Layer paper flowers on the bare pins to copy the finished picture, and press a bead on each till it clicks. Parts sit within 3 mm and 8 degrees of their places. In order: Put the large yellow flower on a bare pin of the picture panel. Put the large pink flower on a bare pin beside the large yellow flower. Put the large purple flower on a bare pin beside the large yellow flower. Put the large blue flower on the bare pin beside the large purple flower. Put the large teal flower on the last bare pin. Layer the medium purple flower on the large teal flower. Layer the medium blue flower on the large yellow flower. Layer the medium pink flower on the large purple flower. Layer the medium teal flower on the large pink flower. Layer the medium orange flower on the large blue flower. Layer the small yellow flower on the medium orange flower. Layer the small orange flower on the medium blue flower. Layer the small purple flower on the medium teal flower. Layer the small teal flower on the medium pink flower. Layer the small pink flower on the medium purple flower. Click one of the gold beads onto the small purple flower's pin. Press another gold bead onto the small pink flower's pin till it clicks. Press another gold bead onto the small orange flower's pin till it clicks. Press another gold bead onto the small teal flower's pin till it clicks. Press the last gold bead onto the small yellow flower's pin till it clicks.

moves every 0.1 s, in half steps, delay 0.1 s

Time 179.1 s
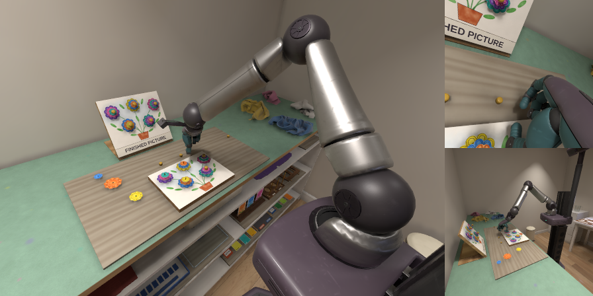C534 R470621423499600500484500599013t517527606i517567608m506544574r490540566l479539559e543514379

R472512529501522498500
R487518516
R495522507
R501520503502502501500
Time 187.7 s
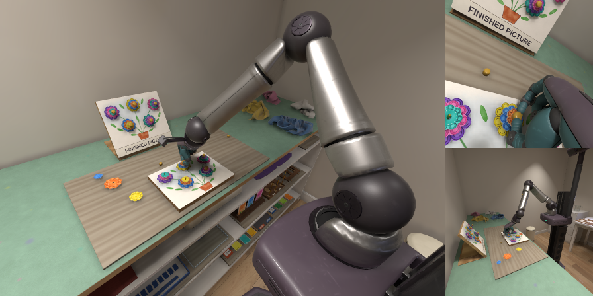C534 R472626406500600500458500591005t519532607i518559609m506545562r490543556l478542551e546509376

R500474500t499491501i499510499m500498507r500498506l501498505
R488470502500506500500t499498499i499505499m500498507r500499504l500499503
R473474506500510500500m500500506r500497504l501498504e487502499
R444482513500520500500m500501505r500498504l501498503e463524506
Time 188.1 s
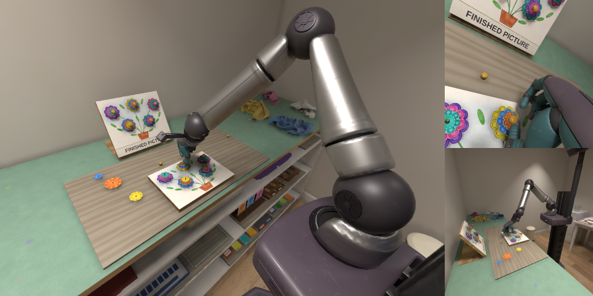C534 R470622406500600500461500592014t518526607i517567608m506543570r490541561l478540555e545508375

R422492519500528500500m500501504r500499505
R405498522500536500500l500500502
R404500521500536500500
R423506517500530500500m500500501l500500501
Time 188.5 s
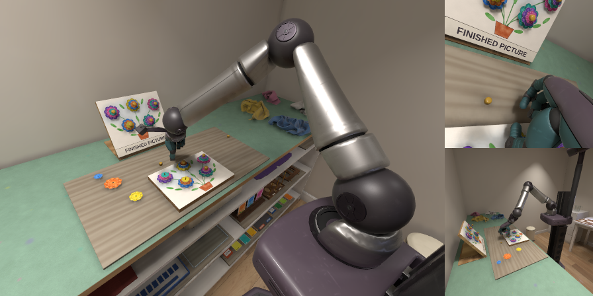C534 R455621410500600500479500598013t518527606i517567608m506544574r490540565l479539558e534516376

R448512510500520500500l500500501
R473520506502512501500
R490522502
R499520502
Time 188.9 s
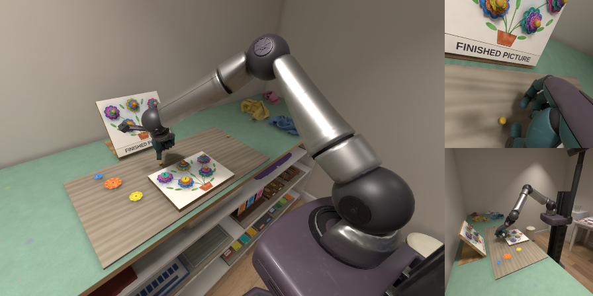C534 R447625411500600500488500599013t518527606i517567608m506544574r490540566l478539559e526522375

R502512501
hold
hold
hold
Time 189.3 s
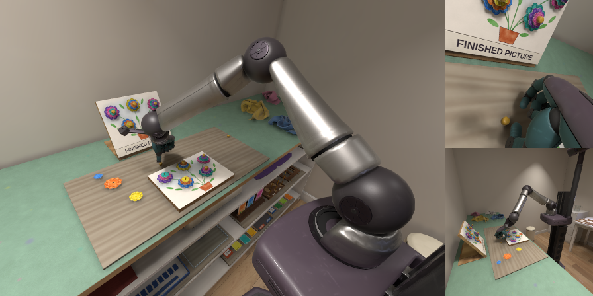C534 R447626412500600500488500599013t518527606i517567608m506544574r490540566l478539559e525523375

R502510496
R502522496e496520509
R502532496e493526510
R503534499e492526509
R502534501
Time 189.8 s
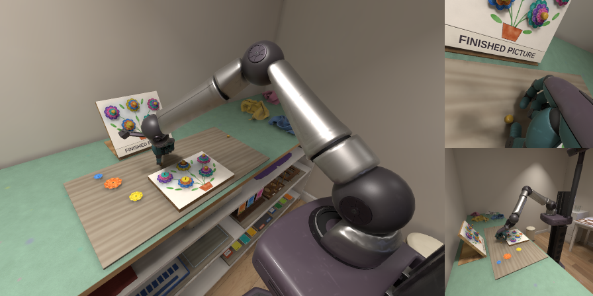C534 R447630411500600500488500599013t518527606i517567608m506544574r490540566l478539559e524526377

R503532499
R503524499
R504516500
hold
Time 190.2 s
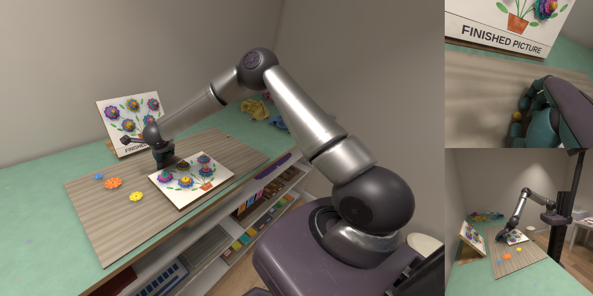C534 R447636411500600500488500599013t518527606i517567608m506544574r490540566l478539559e522529377

hold
hold
Rt500505500i501495500
hold
Ri501495500
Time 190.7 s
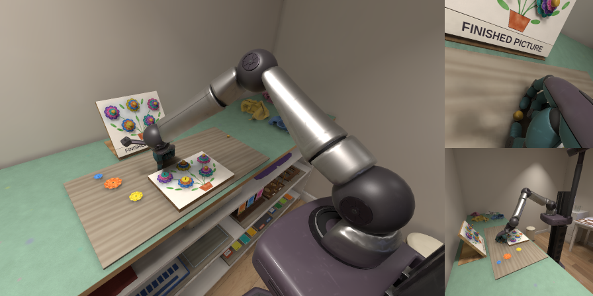C534 R447636411500600500488500599012t518528606i517566608m506544574r490540566l478539559e522529377

Ri500495500
Rt500501500i500495500
Rt500502500i500495500
Rt500503500i501495500
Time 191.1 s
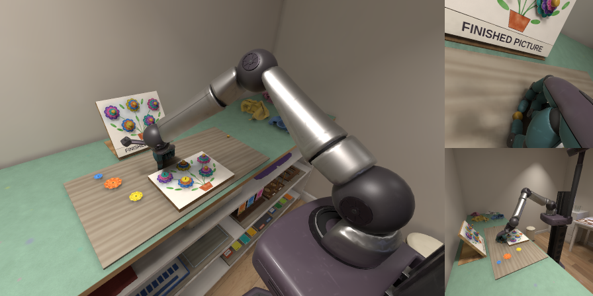C534 R447636411500600500488500599004t518532606i518559608m506544574r490540566l478539559e522529377

Rt500500499i500498499
R503500499t500504497i501495496m500500498r500500498l501501499
Rt501507496i502492495m500500497r500500497l501501497
Rt501509496i502492495m500500497
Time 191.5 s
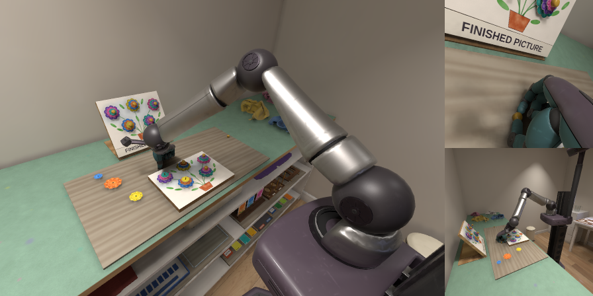C534 R447636411500600500488500599002t518533606i518557608m506544573r490540565l479539559e522529377

Rt501509496i502490495m500500497r500500497l501500497
Rm500500497r500500497
Rm500500497l500500498
Rm500500497r500500497l500500498
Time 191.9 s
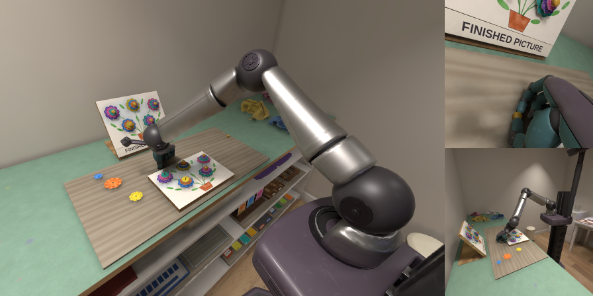C534 R447636411500600500488500599001t518534606i520557608m506544570r490540561l479539555e522529377

hold
Rm500500497r500501497l500501498
R503494499
R503488499m500500497l500501498
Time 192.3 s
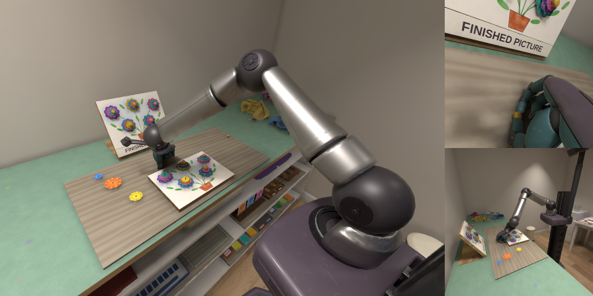C534 R447636411500600500488500599001t518534606i520557608m506544565r490541558l479540552e522529377

R503478499m500501498r500501499l500501499
R503464497500498500500
R507444490500494500500
R511428479500488500500m500501499r499501499
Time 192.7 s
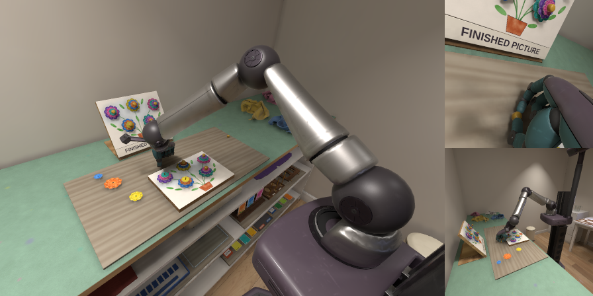C534 R447631411500600500487500599002t518534606i520557609m506545563r490542557l478541551e524525376

R521422461500478500500e547434488
R529428443500468500500e557430485
R535448430500460500500e558436486
R535468424500458500500
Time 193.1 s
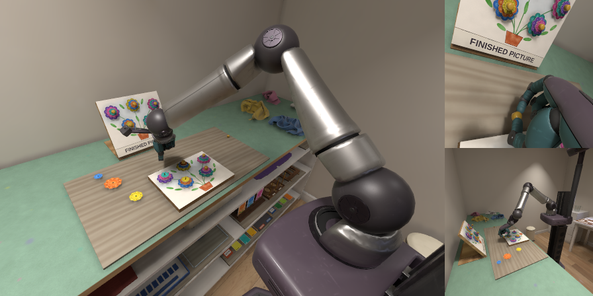C534 R451620404500600501474500597002t518534606i520557609m506546563r490542556l478541551e530516374

R535486426498456499500
R535496430498460499500
R528502445497468501500
R522504459499476502500
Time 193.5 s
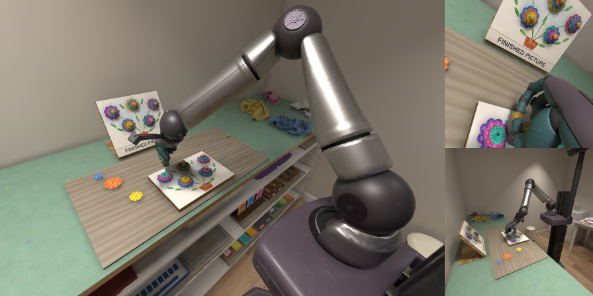C534 R457618390500600500449500586002t518534606i520557609m506546563r489542556l478541551e539506371

R512508477
R507510490500494500500
R503510497
R503506499
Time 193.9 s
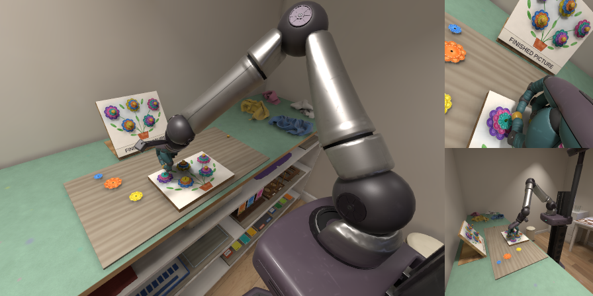C534 R458619388500600500444500583002t518534606i520557609m506546563r489542556l478541551e540506371

hold
hold
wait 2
R502514501t502514493i502485490m500499501
R502526501t503521488i504479484
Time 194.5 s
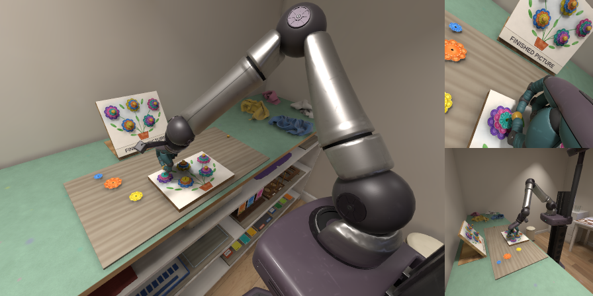C534 R458620388500600500444500583002t518534606i520557609m506545563r489542556l478541551e539507371

R502530501
R502520501t502522486i505478483
R501512498m500501499
R503508499
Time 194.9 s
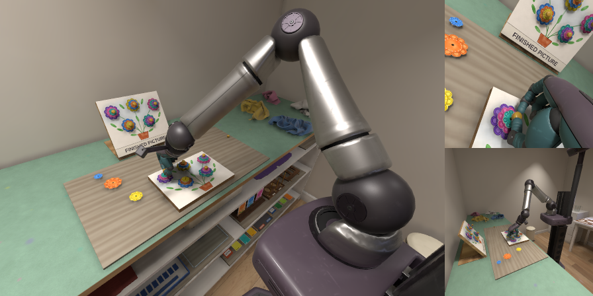C534 R458624388500600500444500583001t519534606i518557609m506545563r489542556l478541551e538509372

R503508499
hold
R502504501
hold
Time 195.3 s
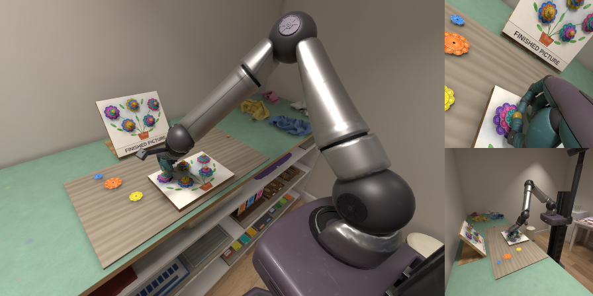C534 R458626388500600500444500583002t519534606i518557609m506546563r489542556l478541551e537510373

hold
hold
R504506500
R504512500
R504522500
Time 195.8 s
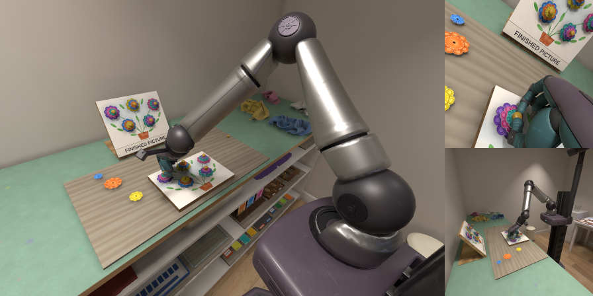C534 R458626388500600500444500583002t519534606i518557609m506546563r489542556l478541551e537510373

R504528500
R504528500
hold
R504516502e500512511
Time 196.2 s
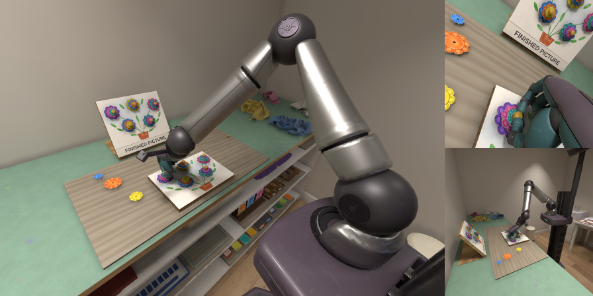C534 R458627388499600501444499583002t519534605i519558608m506546563r489542556l478541551e536511374

R504506502
R504500502
R504494502
R503494499
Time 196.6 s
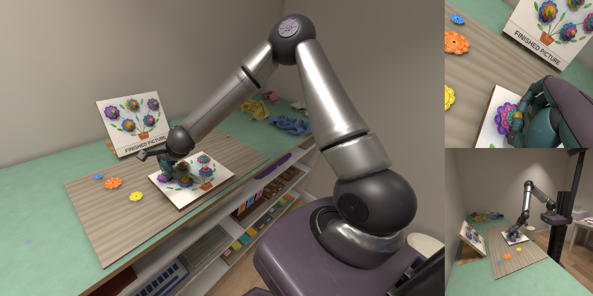C534 R458627388500600500444500583002t519534606i519557608m506546563r489542556l478541551e537511374

R503494499
hold
hold
R504498500t502518489i504483488
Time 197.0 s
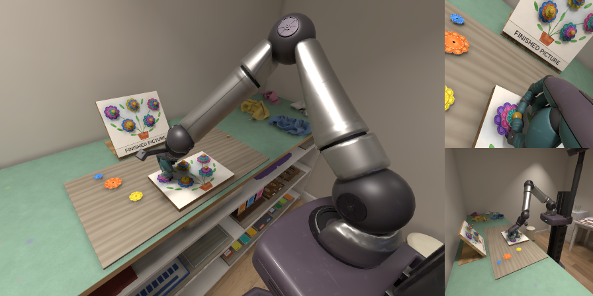C534 R458626388500600500444500583002t519534607i519557609m506546563r489542556l478541551e537511374

R504500500t500506497i501493497
Rt500499500i500501500
R504496500t500496501i500503500
R504486500t500494501i500505500
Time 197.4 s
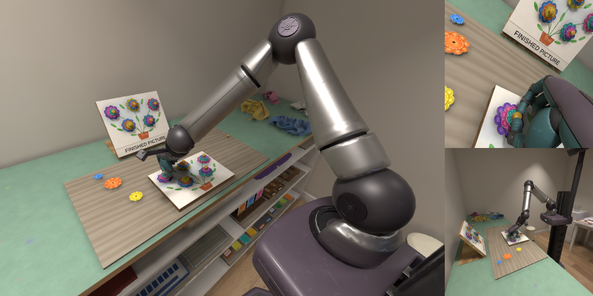C534 R458626388500600500444500583003t519534606i518558609m506546562r489542556l478541551e537511374

R506472502t499491500i499511499m500499505r500499502l500499502
R511468514t499496500i499508499m500499506r500498506l501498505
R523474532t499499499i499504499m500500506r500500505l500499504
R542486560m500500506r500500503
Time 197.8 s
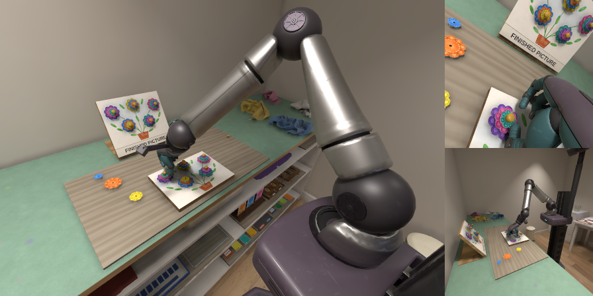C534 R459622390500600500444500583015t518526607i517567608m506545568r490541561l478540555e540508372

R558494582m500499505r500500502l500500502
R569496598m500499504r500500502
R573498604e561502520
R574498606m500500501r500500502l501500502
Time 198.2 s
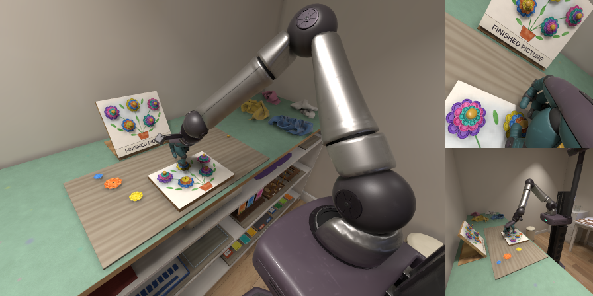C534 R470621405500600500444500583013t518527606i517567608m506544573r490541563l478540557e549506375

R574498606
R574498606500498500500r500500502
R574500606r500499501l500500501
R574500606r500499501e552520525
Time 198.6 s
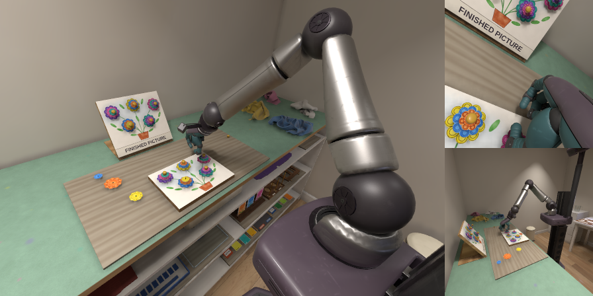C534 R482621424500600500443500582013t518527606i517567608m506544574r490541565l479540559e558507378

R574498606e560528528
R574498606e568538534
R575498604e575548537
R575498604e582560538
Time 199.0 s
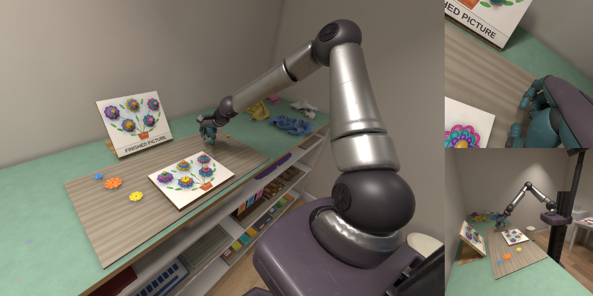C534 R493621440500600500443500582013t518527606i517567608m506544574r490540566l478540559e566511382

R574498606
R574498606
R572498605502498501500
R572498601
